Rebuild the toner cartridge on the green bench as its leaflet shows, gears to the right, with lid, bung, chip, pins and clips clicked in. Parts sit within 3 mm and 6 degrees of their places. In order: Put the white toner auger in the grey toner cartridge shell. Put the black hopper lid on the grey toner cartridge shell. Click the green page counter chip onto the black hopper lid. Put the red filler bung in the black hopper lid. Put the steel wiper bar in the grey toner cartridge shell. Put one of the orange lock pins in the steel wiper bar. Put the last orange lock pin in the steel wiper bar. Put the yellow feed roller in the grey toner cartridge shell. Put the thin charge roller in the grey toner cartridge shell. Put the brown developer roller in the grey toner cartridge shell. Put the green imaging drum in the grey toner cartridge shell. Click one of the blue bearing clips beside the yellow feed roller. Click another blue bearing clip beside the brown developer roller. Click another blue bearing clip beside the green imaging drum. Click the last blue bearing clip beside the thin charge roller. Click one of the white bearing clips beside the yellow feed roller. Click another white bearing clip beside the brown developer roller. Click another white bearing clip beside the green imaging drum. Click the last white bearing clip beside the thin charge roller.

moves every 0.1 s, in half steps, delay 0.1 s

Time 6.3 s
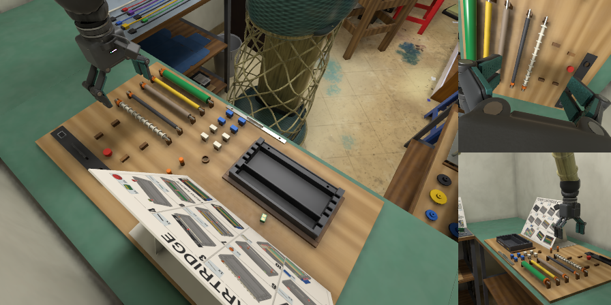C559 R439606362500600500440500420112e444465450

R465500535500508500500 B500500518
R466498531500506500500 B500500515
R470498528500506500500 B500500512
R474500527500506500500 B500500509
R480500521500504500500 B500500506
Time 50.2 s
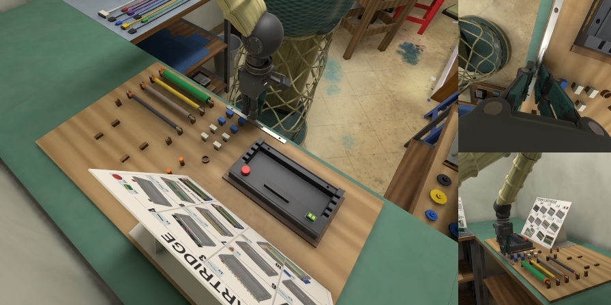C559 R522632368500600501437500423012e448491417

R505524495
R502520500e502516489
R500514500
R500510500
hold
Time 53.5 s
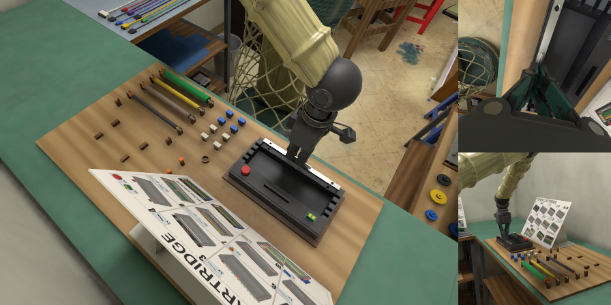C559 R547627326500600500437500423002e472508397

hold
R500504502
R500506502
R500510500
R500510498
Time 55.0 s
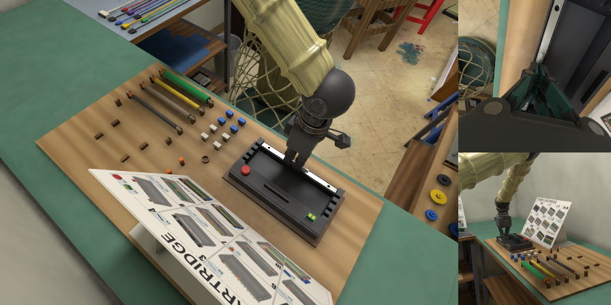C559 R547632326500600500437500422002e473510396

hold
hold
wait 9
R500500500500500500510
R500500500500500500508
hold
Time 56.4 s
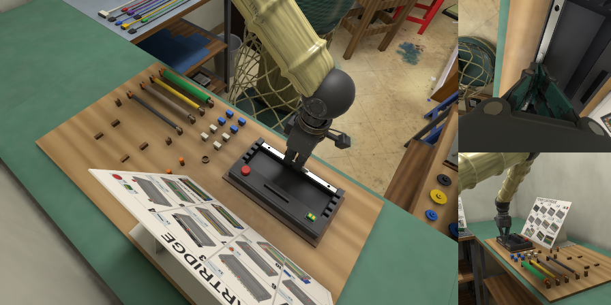C559 R547632326500600500437500422005e473510396

hold
hold
hold
R500492500
R500480500
R496462501
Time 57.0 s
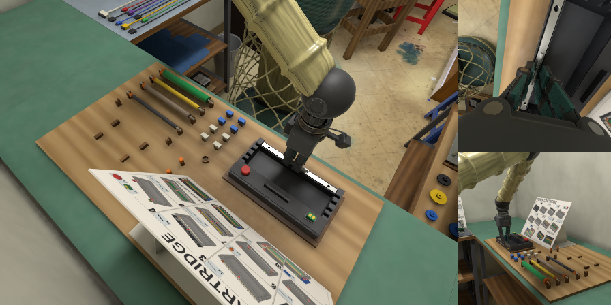C559 R547631326500600500437500422014e473510396

R488452503500500500530
R462462505500502500500e466480521
R436478507500504500500e448486525
R414492510502506500500e437490529
R402498513502506500500e432492533
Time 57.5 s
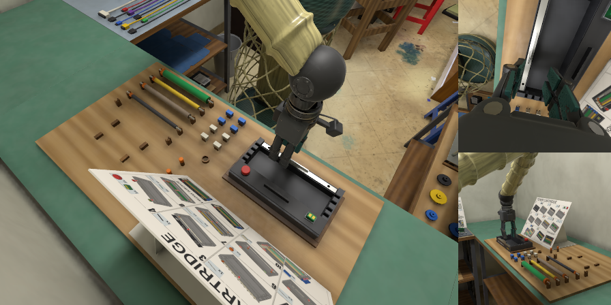C559 R537622327500600500436500423044e466504401

R398500514500506500500e431492537
R397500515500506500500e431492539
R397500515500506500500e435496538
R396500513500506500500e436498540
R396500511500506502500e438500542
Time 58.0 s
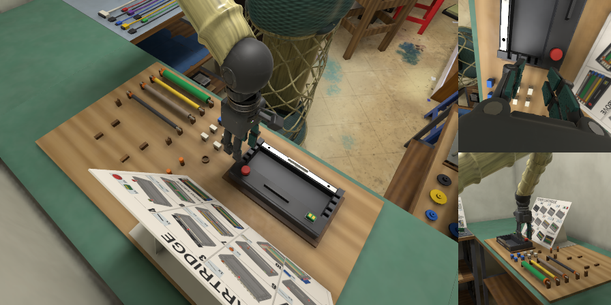C559 R509622331501600500431500427044e447501411

R398498510500506502500e442502541
R396498504500506500500
R397500498500506500500
R398506487500506502500
R403512474502506501500e464530515
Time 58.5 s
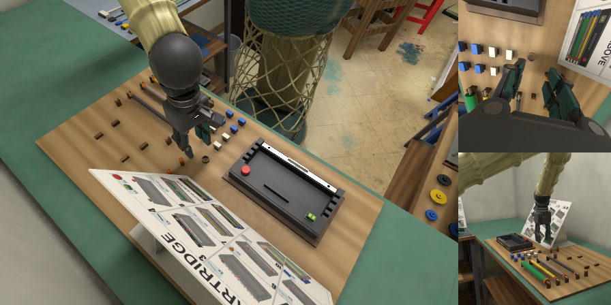C559 R480622333501600500427500431044e431502423

R420520459500506500500e477542497
R441526452500504500500e494540485
R466520463e504528483
R489510478499502502500e505514488
R500502490
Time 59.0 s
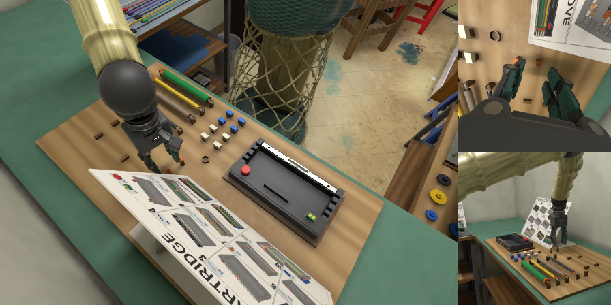C559 R463628323501600501425501434044e426512422

hold
hold
hold
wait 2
R500506500500500500480
R500512502
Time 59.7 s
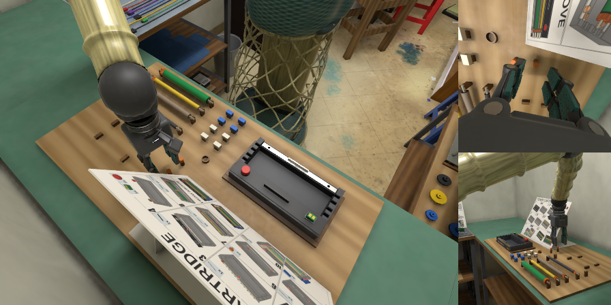C559 R463628322500600500424500435044e427512422

R500518502
R502520501
R502520501
R500518500
R498512500
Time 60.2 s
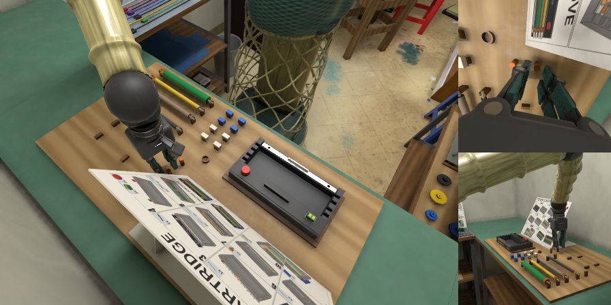C559 R463632323500600500424500435024e427514420

R500506500
hold
R500500500500500500476
R500500500
hold
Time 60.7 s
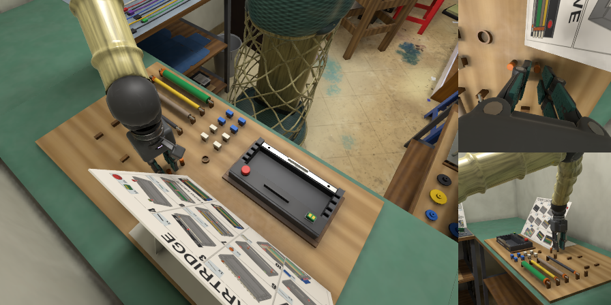C559 R463634323500600500424500435018e427515420

hold
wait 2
R500490500
R500478500
R500456502e493482514
R503440503
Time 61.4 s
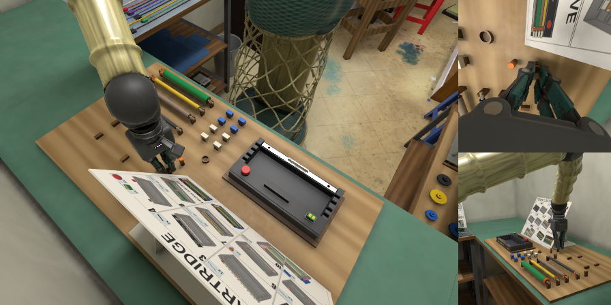C559 R463632323500600500424500435010e427514421

R509438512
R522446522502498500500
R551466523502496500500
R578486516500496500500e524480490
R598498505500496500500e537490473
